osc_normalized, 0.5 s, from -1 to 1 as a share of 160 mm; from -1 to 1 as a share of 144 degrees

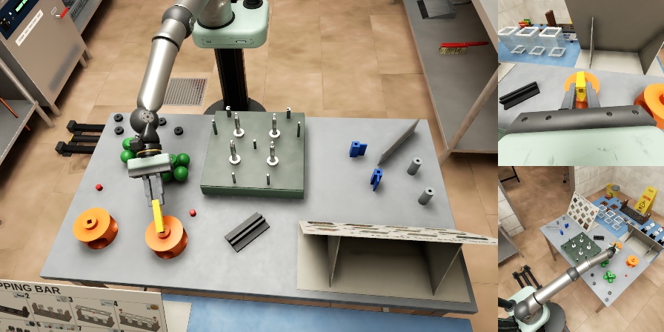R 960 -15 131, 85 22 -48, 25 -97 0, 17. Base. Camera 1370 330 912, -56 -11 -82, -10 99 -7

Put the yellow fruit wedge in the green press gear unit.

[-0.142, -0.043, 0.027, -0.007, 0.035, -0.001, 0.84, 0.000, 0.000, 0.000]
